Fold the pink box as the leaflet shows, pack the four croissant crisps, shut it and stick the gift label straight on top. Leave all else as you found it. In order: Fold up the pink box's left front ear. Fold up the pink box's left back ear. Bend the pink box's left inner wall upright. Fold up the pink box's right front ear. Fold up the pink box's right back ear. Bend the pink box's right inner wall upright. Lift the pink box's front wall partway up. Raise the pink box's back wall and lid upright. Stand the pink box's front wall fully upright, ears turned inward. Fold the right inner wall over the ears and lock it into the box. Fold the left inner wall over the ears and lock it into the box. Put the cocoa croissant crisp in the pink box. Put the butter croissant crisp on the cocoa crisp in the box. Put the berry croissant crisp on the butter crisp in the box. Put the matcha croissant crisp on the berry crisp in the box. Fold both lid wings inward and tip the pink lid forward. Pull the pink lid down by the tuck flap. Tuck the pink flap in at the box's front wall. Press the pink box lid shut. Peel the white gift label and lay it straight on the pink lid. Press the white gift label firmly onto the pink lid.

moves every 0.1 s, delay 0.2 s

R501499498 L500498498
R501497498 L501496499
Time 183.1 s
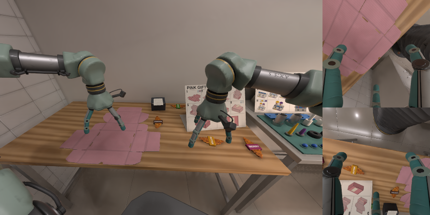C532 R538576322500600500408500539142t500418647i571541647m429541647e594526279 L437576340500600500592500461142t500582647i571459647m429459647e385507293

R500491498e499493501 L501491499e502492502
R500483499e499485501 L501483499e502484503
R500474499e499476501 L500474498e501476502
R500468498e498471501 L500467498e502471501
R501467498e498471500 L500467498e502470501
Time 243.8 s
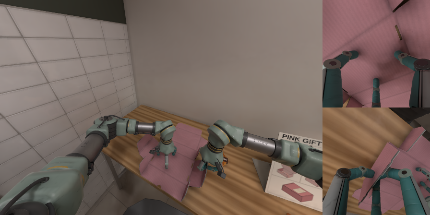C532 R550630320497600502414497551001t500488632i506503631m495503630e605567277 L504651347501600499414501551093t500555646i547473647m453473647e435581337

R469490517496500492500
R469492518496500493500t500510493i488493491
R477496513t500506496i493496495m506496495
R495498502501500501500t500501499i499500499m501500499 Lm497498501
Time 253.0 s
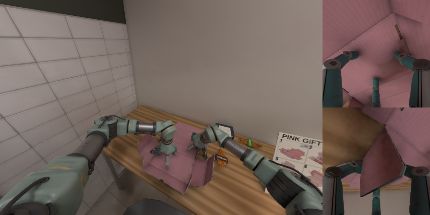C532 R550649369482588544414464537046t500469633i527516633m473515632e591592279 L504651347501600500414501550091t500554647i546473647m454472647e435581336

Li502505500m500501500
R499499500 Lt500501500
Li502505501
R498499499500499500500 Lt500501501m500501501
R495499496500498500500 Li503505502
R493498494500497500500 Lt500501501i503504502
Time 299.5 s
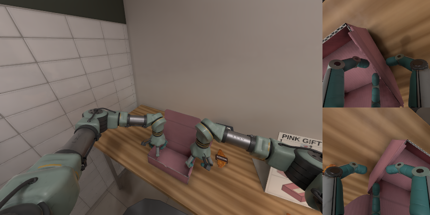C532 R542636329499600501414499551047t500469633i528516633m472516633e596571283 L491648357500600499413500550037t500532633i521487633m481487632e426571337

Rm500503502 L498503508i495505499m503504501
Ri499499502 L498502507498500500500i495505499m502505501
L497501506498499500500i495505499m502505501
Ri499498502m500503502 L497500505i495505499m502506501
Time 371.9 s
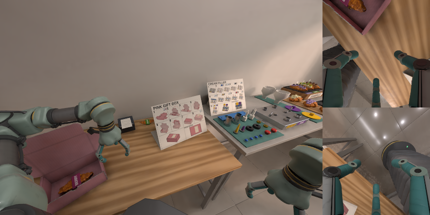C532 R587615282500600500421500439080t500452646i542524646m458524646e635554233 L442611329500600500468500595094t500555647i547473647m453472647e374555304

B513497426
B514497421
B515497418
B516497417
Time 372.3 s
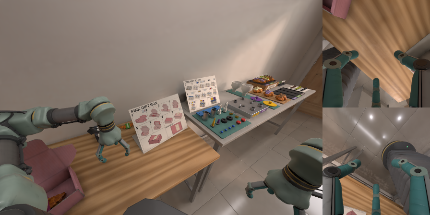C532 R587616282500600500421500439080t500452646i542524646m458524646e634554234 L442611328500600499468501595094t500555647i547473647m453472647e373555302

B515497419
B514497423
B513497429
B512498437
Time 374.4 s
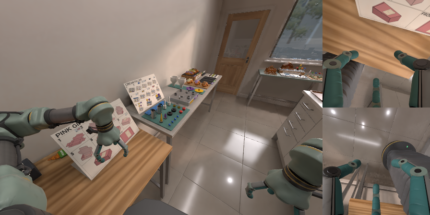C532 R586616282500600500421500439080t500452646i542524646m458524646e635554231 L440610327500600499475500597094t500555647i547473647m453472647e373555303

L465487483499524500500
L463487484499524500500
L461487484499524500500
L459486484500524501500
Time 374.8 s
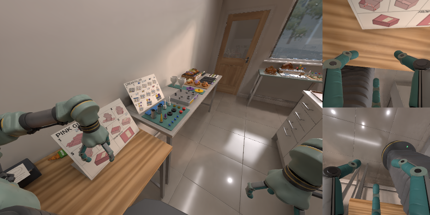C532 R587616282500600500421500439080t500452646i542524646m458524646e635554231 L430606323500600499499501600094t500555647i547473647m453472647e366556292

L457486483500524501500
L456486483500525501500
L454487484499525501500
L452488485499525501500e491499457
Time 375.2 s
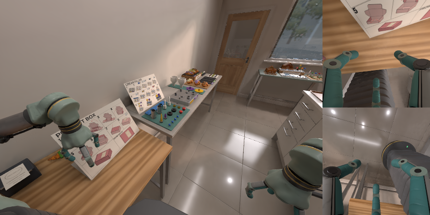C532 R587616282500600500421500439080t500452646i542524646m458524646e635554231 L415602318499600499530501596094t500555647i547473647m453472647e360557278

L449488487499524501500e494497457
L447489489500524501500
L445490490500524501500
L444492492500525501500
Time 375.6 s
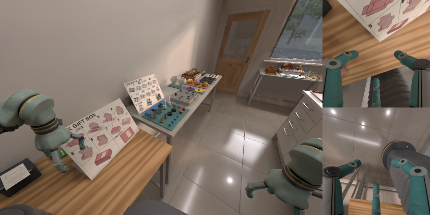C532 R587616282500600500421500439080t500452646i542524646m458524646e635554231 L401598314499600498552502585094t500555647i547473647m453472647e356557262

L443493494500525501500
L443494497500525501500e501485475
L443496500500525501500
L445500504500524501500
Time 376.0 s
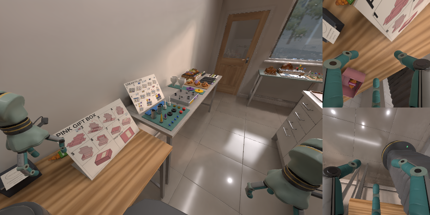C532 R587616282500600500421500439080t500452646i542524646m458524646e635554231 L383596311498600498574503568094t500555647i547473647m453472647e356553248

L448504508500524501500
L453508513500524501500e501492507
L457511518500525502500e500497516
L463515524500525501500e499504524
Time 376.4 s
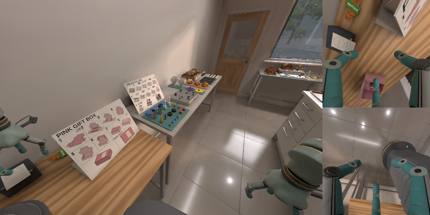C532 R587616282500600500421500439080t500452646i542524646m458524646e635554232 L361596312497600499591503541094t500555647i547473647m453472647e356548244

L468518529500525502500e499506530
L475524534501524501500e500507534
L480528538501524501500e502508537
L485531542501524501500e503512544
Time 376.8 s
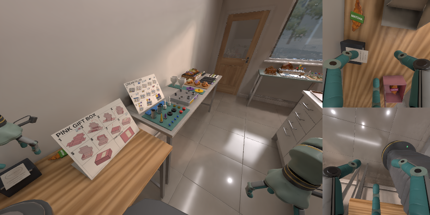C532 R587616282500600500421500439080t500452646i542524646m458524646e635554231 L348600320496600500599504514094t500555647i547473647m453472647e356548250

L488533545501524501500
L492535549501524501500
L494538551501524501500
L497540553501524502500
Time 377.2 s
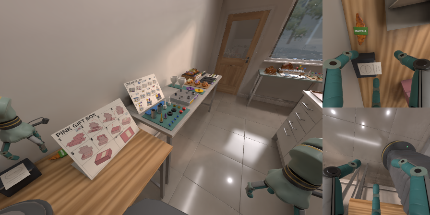C532 R587615282500600500421500439080t500452646i542524646m458524646e635554231 L342611334496600501599504486094t500555647i547473647m453472647e357551264

L498538550501522502500
L500526536501516501500
L500513518
hold
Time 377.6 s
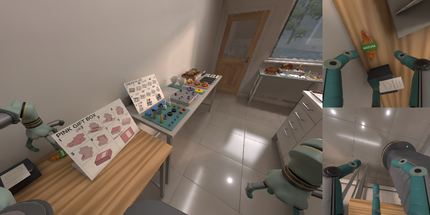C532 R587616282500600500421500439080t500452646i542524646m458524646e635554231 L340625352496600503591505459094t500555647i547473647m453472647e362556283

hold
hold
hold
hold
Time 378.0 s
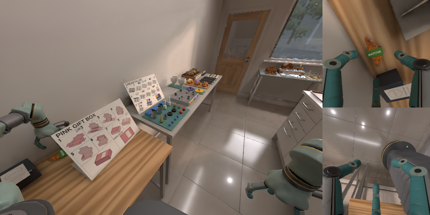C532 R587616282500600500421500439080t500452646i542524646m458524646e635554230 L340629356496600503588506452094t500555647i547473647m453472647e364558288

hold
L501498500
hold
hold
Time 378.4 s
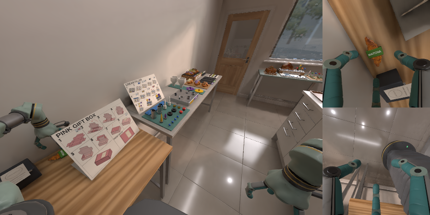C532 R587616282500600500421500439080t500452646i542524646m458524646e635554231 L340629357495600504588506453094t500555647i547473647m453472647e364558288

hold
L492515502
L484531505500499500500
L483547504
L488550503
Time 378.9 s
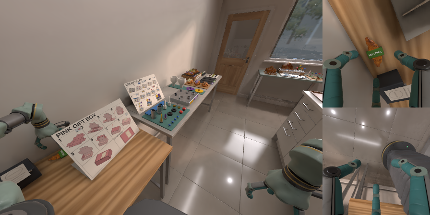C532 R587616282500600500421500439080t500452646i542524646m458524646e635554231 L339631358496600504588506453094t500555647i547473647m453472647e365558289

L495542500
L498530499
L500520498
L501516498
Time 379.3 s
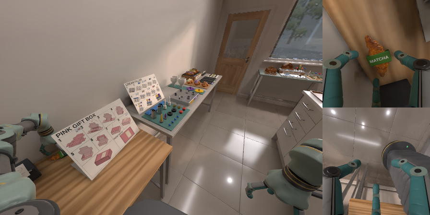C532 R587616282500600500421500439080t500452646i542524646m458524646e635554231 L335646359496600503588505453094t500555647i547473647m453472647e370565297

L501510498
hold
hold
Lt500496500i497502500m503502500
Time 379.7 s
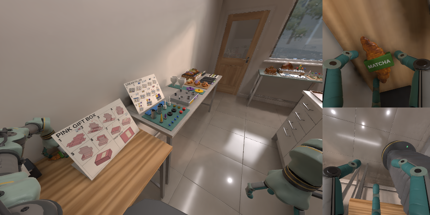C532 R587616282500600500421500439080t500452646i542524646m458524646e635554231 L335652359496600503588505453094t500555647i547473647m452472647e372569300

Lt500496500m504503500
Lt500496500i496502500
Lt500495500i496502500m504503500
Li496502500m504502500
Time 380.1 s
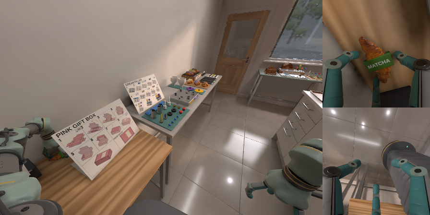C532 R587616282500600500421500439080t500452646i542524646m458524646e635554231 L335652359496600503588505453089t500553647i545474647m455474647e372569301

Lt500495500i496502500m504502500
Lt500495500i496503500m504502500
Lt500495500i496503500m504502500
Lt500495501i496503500m504503500
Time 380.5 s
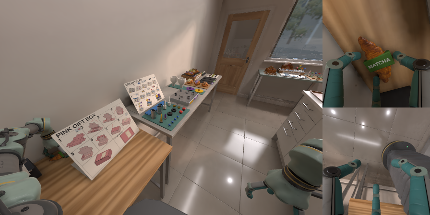C532 R587616282500600500421500439080t500452646i542524646m458524646e635554231 L335652359496600503588505453082t500552646i541476647m459476647e372569301

Lt500495501i495503500m504503500
Lt500495500i495503500m504503500
Lt500500499i499500500m500500499
Lt500496499i496502499m504502499
Lt500493499i493504498m507504498
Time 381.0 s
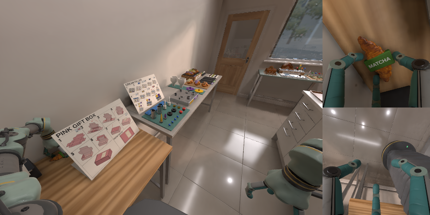C532 R587616282500600500421500439080t500452646i542524646m458524646e635554231 L335652359497600503588505453074t500550647i536479647m463479647e372569301

Lt500493500i494504498m507504499
Lt500492500i495505499
Lm504503500
Lt500492500m503504500
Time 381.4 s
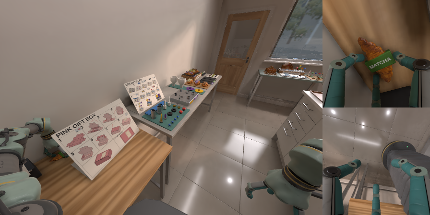C532 R587616282500600500421500439080t500452646i542524646m458524646e635554231 L335652359496600503588505453069t500551646i533480646m467480646e372569301

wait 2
Li497505499m502504499
L499497500
L499490500
L499479499
L500463498
L502449497501499501500
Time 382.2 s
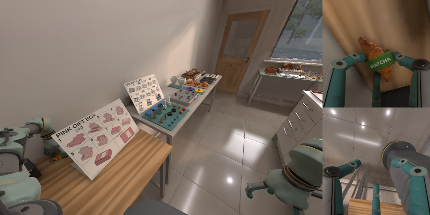C532 R587616282500600500421500439080t500452646i542524646m458524646e635554231 L335652359496600503588505453067t500549646i533482646m467482646e372569300

L505438493501497500500
L509433487500494500500
L511433479500492500500t500493499i498505499
L511436471499491500500
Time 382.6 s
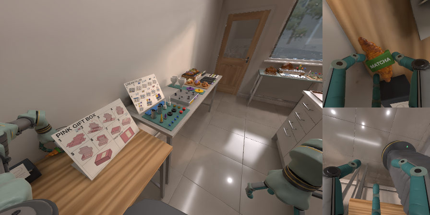C532 R587616282500600500421500439080t500452646i542524646m458524646e635554231 L335638358495600504589506454066t500549647i533482646m467482646e368562294

L511441462500490499500e482489457
L511447453499490499500e484492453
L513455446500489499500e485492448
L515461441499489499500
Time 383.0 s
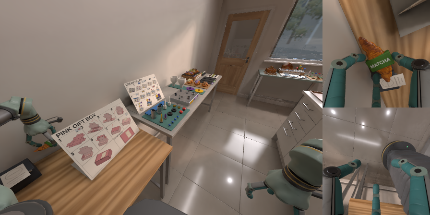C532 R587616282500600500421500439080t500452646i542524646m458524646e635554231 L339617350495600503593506463066t500548646i533482646m467482646e361555280

L520467439499489499500
L526472440499489499500
L537477445499489499500
L547483451499488499500e500500458
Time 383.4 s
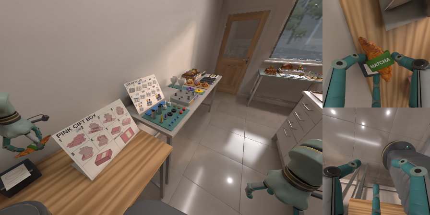C532 R587616282500600500421500439080t500452646i542524646m458524646e635555231 L343603332495600503597505475065t500547646i533483646m467482646e357553261

L557488462499488499500e500507470
L564493471499487498500
L569496483500488498500
L571501491499488498500
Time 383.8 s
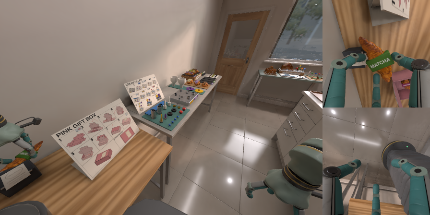C532 R587615282500600500421500439080t500452646i542524646m458524646e635554232 L357596315495600502599505489065t500547646i533483646m468482646e356551245

L572504500499488498500e498515532
L571506505499488499500e499515545
L570508511500488499500e503515555
Re500502501 L568509515500488499500e507510562
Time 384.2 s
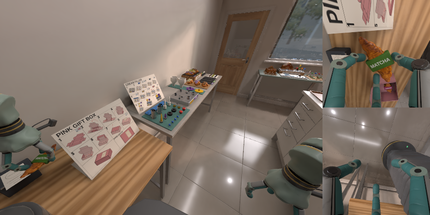C532 R587616282500600500421500439080t500452646i542524646m458524646e635554232 L380596311496600501600504503065t500547646i533483646m468482646e355554248

L567510519500487498500
L566510522500486498500
L565512524500486499500
L564513525500486499500
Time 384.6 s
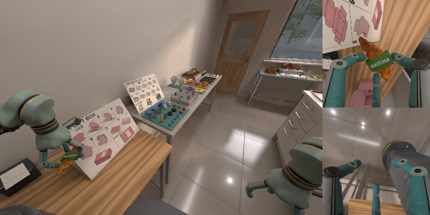C532 R587615282500600500421500439080t500452646i542524646m458524646e635554231 L403599315497600500599503517065t500547646i533483646m468482646e357558267

L564513525501486499500
L565513523501485498500
L566513520501485498500
L567513517500485499500t500494499i497503499m501504499
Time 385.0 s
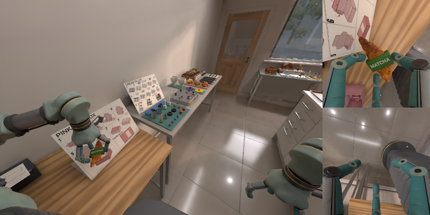C532 R587616282500600500421500439080t500452646i542524646m458524646e635554231 L424604324497600499595503532065t500547646i533483646m468482646e365556290

L568513514500486499500e552498560
L569512511501486499500
L569512509501486499500
L569512508501486499500
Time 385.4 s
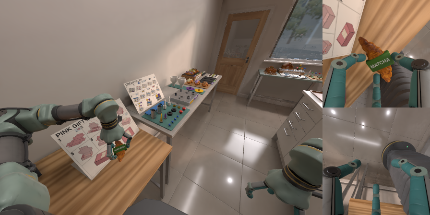C532 R587616282500600500421500439080t500452646i542524646m458524646e635554231 L444608330498600499589502546064t500547646i533483646m468482646e380555311

L569512506501486499500
L565511505501486499500
L546507503501490499500
L524503501
